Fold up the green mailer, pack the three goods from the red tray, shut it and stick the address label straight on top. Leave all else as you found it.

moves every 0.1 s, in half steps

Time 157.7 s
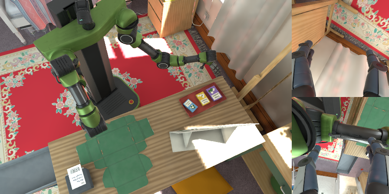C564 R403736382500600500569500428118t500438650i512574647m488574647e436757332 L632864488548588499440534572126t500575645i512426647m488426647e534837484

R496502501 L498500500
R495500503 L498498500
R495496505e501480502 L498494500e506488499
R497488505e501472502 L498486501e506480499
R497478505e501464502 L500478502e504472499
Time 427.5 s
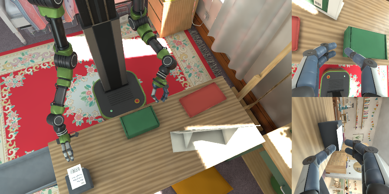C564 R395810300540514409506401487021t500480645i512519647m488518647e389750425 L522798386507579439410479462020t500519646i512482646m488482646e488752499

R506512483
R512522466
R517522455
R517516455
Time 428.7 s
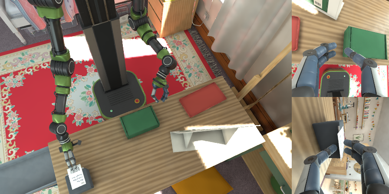C564 R399813289540514409506401487015t500483645i512515647m488515647e388746411 L522798386507579439410479462020t500519646i512482646m488482646e488752499

Rt500505500i500495500m500495500
Rt500505500i500495500m500495500
R500502500t500505500i500495500m500495500
Rt500505500i500495500m500495500
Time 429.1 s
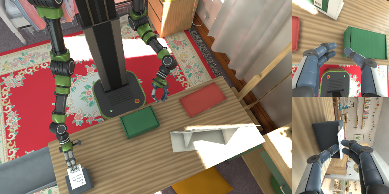C564 R399813289540514409506401487004t500489645i512510647m488510647e388746411 L522798386507579439410479462020t500519646i512482646m488482646e488752499

Rt500505500i500495500m500494500
R500500500t500505500i500495500
R500492502t500504498i500496498m500496498
R499478504498502500500t500513493i500489494m500489494
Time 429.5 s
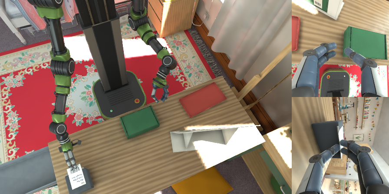C564 R399812289540514409506401487000t500492646i512507647m488507647e388746411 L522798386507579439410479462020t500519646i512482646m488482646e488752499

R497460505494502499500t500521486i500483490m500482490
R495440511491500496500t500523485i500482490m500482490
R495420513485500494500t500522487i500482491m500482491
R495412513483500492500
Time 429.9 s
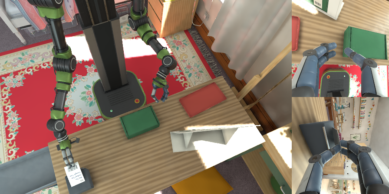C564 R399802290539509408504400492000t500494644i512506646m488505646e389748418 L522798386507579439410479462020t500519646i512482646m488482646e488752499

R496434509487500495500
hold
hold
hold
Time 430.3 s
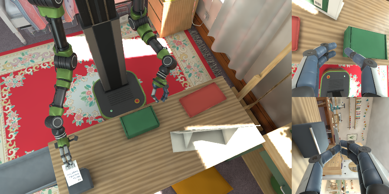C564 R398795291540504408502400496000t500494644i512506646m488505646e389750422 L522798386507579439410479462020t500519646i512482646m488482646e488752499

hold
hold
hold
R501500502
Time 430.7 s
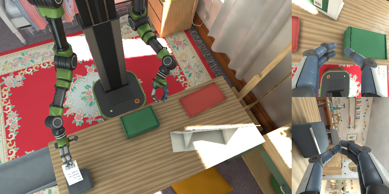C564 R398795291540504408502400497000t500494644i512506646m488505646e389750422 L522798386507579439410479462020t500519646i512482646m488482646e488752499

R499500504
hold
R500500502
hold
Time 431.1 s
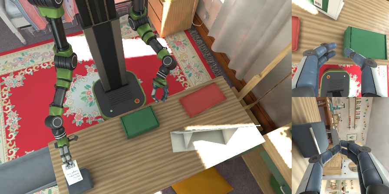C564 R398795291540504408502400497000t500494644i512506646m488505646e389750423 L522798386507579439410479462020t500519646i512482646m488482646e488752499

hold
hold
R538502532 L499502498501500502500
R573502563502500500500 L498502491501500504500
R604504589 L497502487502500507500
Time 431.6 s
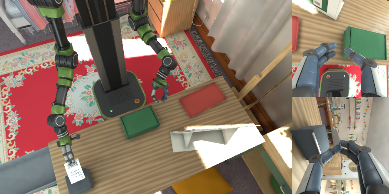C564 R403795295540504408502400496000t500494644i512506646m488505646e391751427 L522798385506579440410479462020t500519646i512482646m488482646e488752499

R611500594502500500500 L499502487502502507500
R613502595502500500500 L499502487502502507500
R613502595504500501500 L497502487502502507500
R614502593 L495502486502502507500
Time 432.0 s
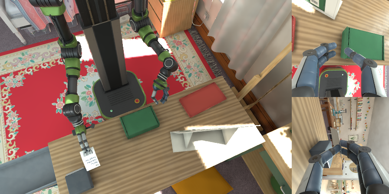C564 R422795311539507408503400494000t500494644i512506646m488505646e393753444 L522799383503580441411476463020t500519646i512482646m488482646e490752496

R612502592504500501500 L495500485502502507500
R611502594 L497500485502502507500
R611502594502498500500 L497502485502500507500
R613502595502498500500 L497502487502500507500
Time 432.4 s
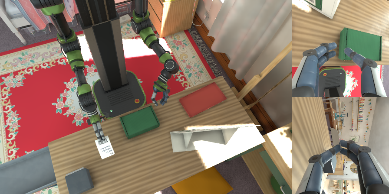C564 R441795327539509408503400492000t500494644i512506646m488505646e390752454 L521799380499581442411473463020t500519646i512482646m488482646e492753493

R613502595504500501500 L495500485502502507500
R612502592504500501500 L495500485502502507500
R612504592504500501500t500520489 L495502485502502507500
R612504592 L495502485502502507500
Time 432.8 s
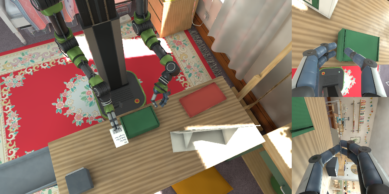C564 R460796342538511408504401489000t500494644i512506646m488505646e385752455 L520798378495582443412470463020t500519646i512482646m488482646e494753489

R612504592504500501500 L495502486502502507500
R611504594 L495502486502502507500
R606502589504500501500 L497500487502500507500
R575502563 L498500491501500504500
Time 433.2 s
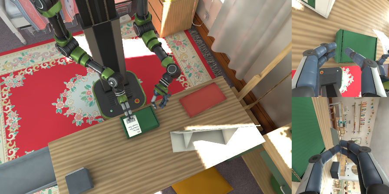C564 R479796358538513408505401488000t500494644i512506646m488505646e386752450 L520798375492583445413467463020t500519646i512482646m488482646e496753486

R539502534
L498502500
hold
hold
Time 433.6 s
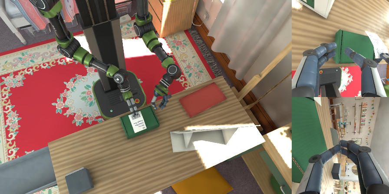C564 R484796362538514409505401487000t500494644i512506646m488505646e388752448 L520798374491583445413466463020t500519646i512482646m488482646e496752486

hold
hold
hold
R500504500
hold
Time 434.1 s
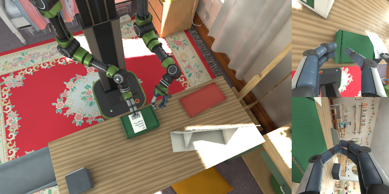C564 R484796362538514409505401487000t500494644i512506646m488505646e388752448 L520798374491583445413466463020t500519646i512482646m488482646e496752486

hold
hold
R497516505 L464506469505506514500
R496530509 L431510436512512526500
R495542513503500503500 L404514409516516537500
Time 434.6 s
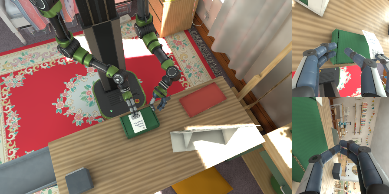C564 R484798363538514409505401487000t500494644i512506646m488505646e388752448 L515799370484583447415462465020t500519646i512482646m488482646e498752481

R495542513509500504500 L396516401519516540500
R495540513519500509500 L398518404517516539500
R494534515526500510500 L400518410518516535500
R494530515534500514500 L412526430518516529500
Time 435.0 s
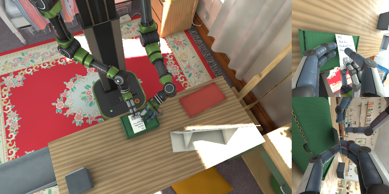C564 R483805365537523410509403479000t500494644i512506646m488505646e389752448 L498802354462583459422447468020t500519646i512482646m488482646e504748462

R494526515536500515500 L428530450518514521500
R497518512528500511500 L455524473512510511500
hold
hold
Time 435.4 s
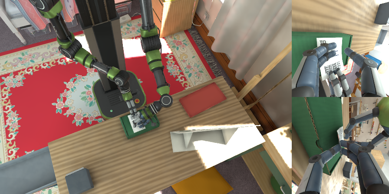C564 R482808366535540416516409463000t500494644i512506646m488505646e391753447 L488806347452582468424443468020t500519646i512482646m488482646e506743449

hold
L500502502
hold
hold
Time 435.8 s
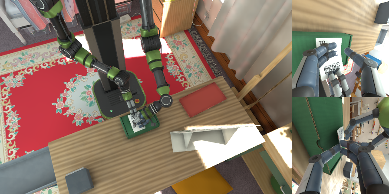C564 R482808367535541416516409462000t500494644i512506646m488505646e391753447 L488806348452582468424443468020t500519646i512482646m488482646e506743449

hold
L500504498
hold
hold
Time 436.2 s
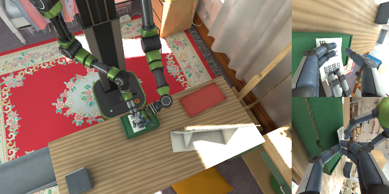C564 R482808367535541416516409462000t500494644i512506646m488505646e391753447 L488806347452582468424443468020t500519646i512482646m488482646e506742448

hold
L497516497502500500500
L495528495502502500500
L495536497
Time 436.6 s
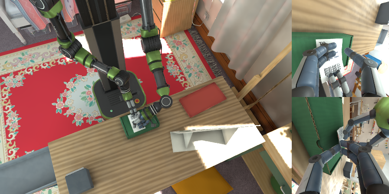C564 R482808367535541416516409462000t500494644i512506646m488505646e391753447 L488808347451582469424443468020t500519646i512482646m488482646e506741447

L496534499
hold
Ri500482490 L498514501
Li500498501m500496502
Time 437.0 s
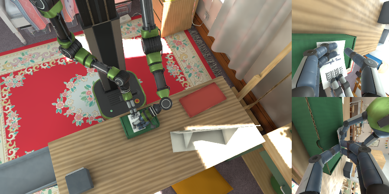C564 R482808367535541416516409462000t500494644i512505646m488505646e391753447 L488811347451582469424443468017t500519646i512484645m488486645e507740444

Li500497502
Li500496502m500494503
Lm500493503
L498510501i500495502m500492503
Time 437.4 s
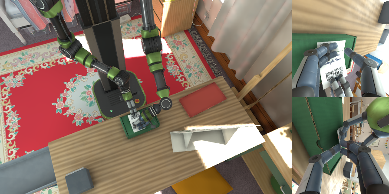C564 R482808367535541416516409462000t500494644i512505645m488505646e391753447 L488811347451582469424443468017t500519646i512485646m488486645e507740444

L497512503i500494502m500491503
Rt500510495i500491496m500491496
Rt500499500i500499500m500499500 Lm500490504
Rt500498500i500501500m500501500 Li500493503m500489504
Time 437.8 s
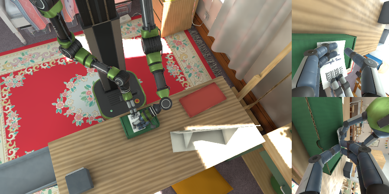C564 R482808367535541416516409462000t500493644i512506646m488505646e391753447 L488811347451582469424443469017t500519646i512485646m488486645e507740444

Rt500498500i500503500m500503500 Li500492503m500488504
Rt500497500i500504500m500504500
Rt500497500i500505500m500505500 Lm500487504
Rt500497500 Li500491502
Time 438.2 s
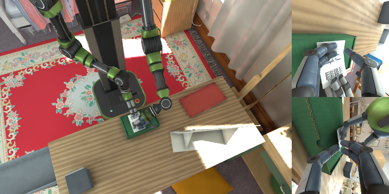C564 R482808367535541416516409462003t500489644i512509646m488509646e391753447 L488811347451582469424443469017t500519646i512484646m488485646e507740444

Rt500498500i500502500m500502500 Lm500486504
Rt500498500 Li500491502
Li500491502m500485503
R500500500t500490500i500509500m500509500 Li500491502
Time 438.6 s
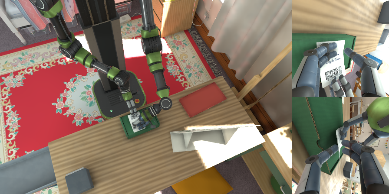C564 R482808367535541416516409462007t500487644i512511646m488511646e391753447 L488811347451582469424443469018t500519646i512483646m488485646e507740444

R500498500t500487501i500509501 Li500490502m500484503
R500494500t500487501i500508501m500508501 Lm500484504
R500494500t500491501 Lm500483504
R500496502
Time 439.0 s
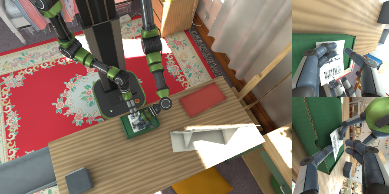C564 R482807367535541416516409462029t500474645i512520647m488520647e391753447 L487811347451582469424443469019t500519646i512483646m488484646e507740444

R499496504m500501500 Lm500483504
R496498507t500499500 Li500490503
R495498511t500501500 Lm500482504
R494498515t500503500
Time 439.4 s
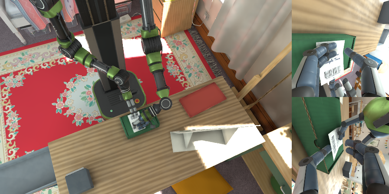C564 R482806367535541416516409462033t500471646i512520647m488521647e391753447 L487811347451582469424443468019t500519646i512483646m488484646e507740444

R494498517t500504500 Lm500481504
R493498519t500505499
R493498519t500505499 L499516504500500500500m500481504
R494500517t500506498
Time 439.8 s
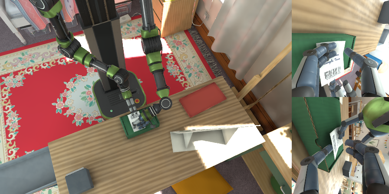C564 R481806368535540415515408463030t500473647i512520647m488521647e389752448 L487811347451582470424443468019t500519646i512482647m488483646e507740444

Li500490503
Rt500506498
R496500509t500505498 Lm500480504
Rt500505498
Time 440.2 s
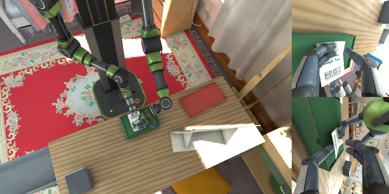C564 R481806369535540415515408463027t500476646i512520647m488521647e389752448 L487811347451582470424443468019t500519646i512482647m488483646e507740444

hold
Rt500503498
Rt500499500 Lm500480504
Rt500498501 Li500490502m500480504
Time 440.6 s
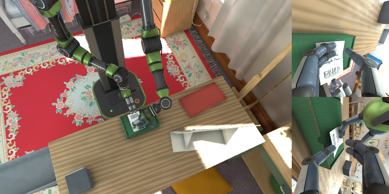C564 R480806370535541416516409462024t500480644i512520647m488521647e388752448 L487810347451582469424443468020t500519646i512482647m488482646e507740444

R500502500t500496501i500503500m500502500
R491498512
R480492524t500496501i500504500m500504500
R465484527t500489500i500511500m500511500 Lm500479504
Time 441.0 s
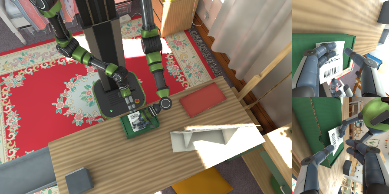C564 R479805372535541416516409462030t500476645i512523647m488523647e386752449 L487810347451582470424443468020t500519646i512482647m488483646e507740444

R454478522498500500500 Li500491502
R434470509496500499500
R417462497494500499500
R401454485493498496500
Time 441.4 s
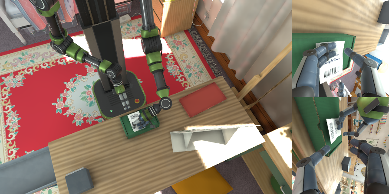C564 R469800374535540415516408464050t500466645i512533647m488532647e377751454 L487810347451582470424443468020t500519646i512481647m488482646e507740444

R393450476493500496500
R389448474493500496500
R395450475492500498500
R426466482 Lm500479504
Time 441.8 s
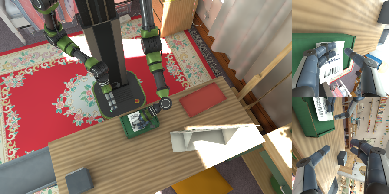C564 R451791370537536414514407467050t500466645i512533647m488533647e368747467 L487810347451582470424443468020t500519646i512481647m488482646e507740444

Li500492502
R490496498
hold
hold
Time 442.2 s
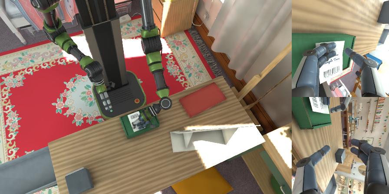C564 R446788369537535414514406468050t500466645i512533647m488533647e367745471 L487810347451582470424443468020t500519646i512481647m488482646e507740444

hold
Li500493502
R500504498
hold
R502504499
R502504499 Lm500478504
hold
Li500494502
hold
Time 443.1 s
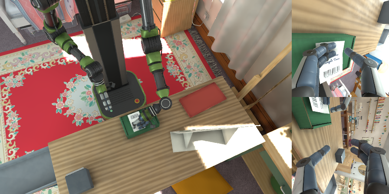C564 R446789369537535414514406468050t500466645i512533647m488533647e367745471 L487810347451582470424443468020t500519646i512481647m488482646e507740444

hold
L499516504
L497512505
L494510509
L492510515i500495501
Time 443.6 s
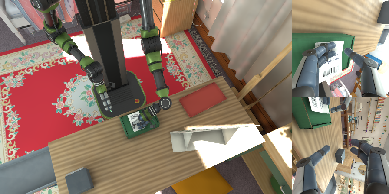C564 R446789368537535414514406468050t500466645i512533647m488533647e367745471 L487810347451582469424443468022t500519646i512479648m488480647e507740445

L490512524
L488514534i500498500m500481503
L485514538i500499500m500482503
L484516539i500501500m500483503
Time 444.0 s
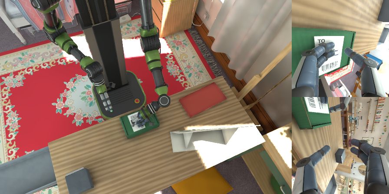C564 R446789368537535414514406468050t500466645i512533647m488533647e367745471 L485810351452582469424443468024t500519646i512477648m488479647e505743450

L482516539i500503499m500484503
L483516537i500504499m500485503
L483516537
L483516537m500486503
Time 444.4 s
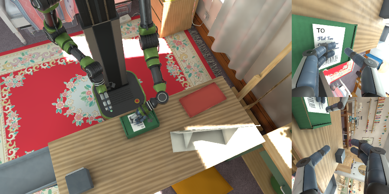C564 R446789368537535414514406468050t500466645i512533647m488533647e367745471 L483810356452582469424443468022t500519646i512481647m488479647e503746456

L484516539
L485514538m500487503
L485514538
L484516533m500487503
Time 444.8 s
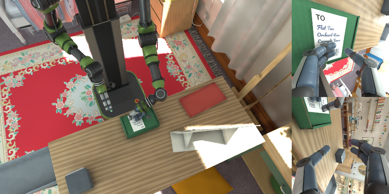C564 R446789368537535414514406468050t500466645i512533647m488533647e367745471 L481811361452582469424443468021t500519646i512481647m488480647e501748461

L487516528
L491518520m500487503
hold
hold
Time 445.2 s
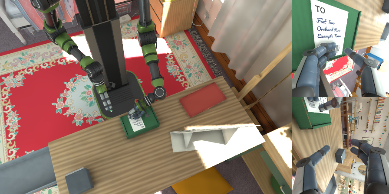C564 R446789368537535414514406468050t500466645i512533647m488533647e367745471 L480811363451582469424443469020t500519646i512482647m488483647e501749464

Lm500486503
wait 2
L499512498m500485503
L503512486
L508512475
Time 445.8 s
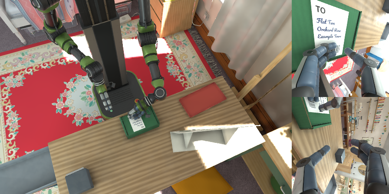C564 R446788369537534414514406468050t500466645i512533647m488533647e367745471 L481811362451582470424443468019t500519646i512482646m488483646e501749463

L512510466m500484504
L513510462
L515510462
L515510462
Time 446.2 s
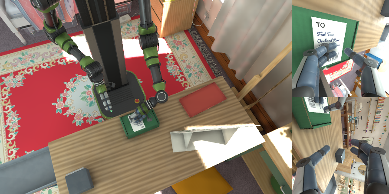C564 R446789368537535414514406468050t500466645i512533647m488533647e367745471 L483811356451582470424443468019t500519646i512483646m488483646e503746457

L515510464m500483504
L514508466
L514508466
L515510464
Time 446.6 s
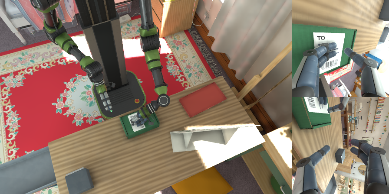C564 R446789368537535414514406468050t500466645i512533647m488533647e367745471 L485811351451582470424443468019t500519646i512482647m488483646e505743450

L514510466m500483504
L512510474
hold
hold
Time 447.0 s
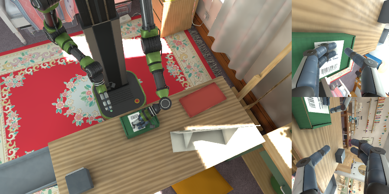C564 R446789368537535414514406468050t500466645i512533647m488533647e367745471 L487811347451582470424443468019t500519646i512482647m488483646e507740444

Lm500482504
hold
hold
L501490502
L504470507497500497500t500504500i500496500m500478504
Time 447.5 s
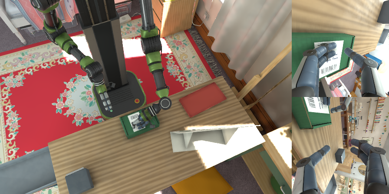C564 R446789368537535414514406468050t500466645i512533647m488533647e367745471 L487809347451582470424443468022t500519646i512482647m488478648e507740444

L514458528494498490500t500513500i500488500m500469501
L527458550490498483500t500517500i500483500m500469497
L539462571483496475500m500489497
L546466583480496471500m500507498
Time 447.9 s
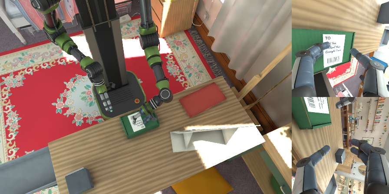C564 R446789368537535414514406468050t500466645i512533647m488533647e367745471 L492802354460584464419449470060t500535646i512466647m488450647e504747458

L549470588479496468500m500514499
L551472586479496468500m500512500
L552476584481496469500m500506500
L554476585481494467500
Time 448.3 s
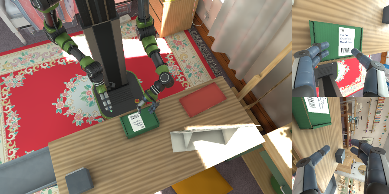C564 R446789368537535414514406468050t500466645i512533647m488533647e367745471 L501797369477585453411462473055t500536646i512465647m488464647e499752478

L553476587481494467500
L551474588479496466500
L551476588479496466500
L551476586479496466500
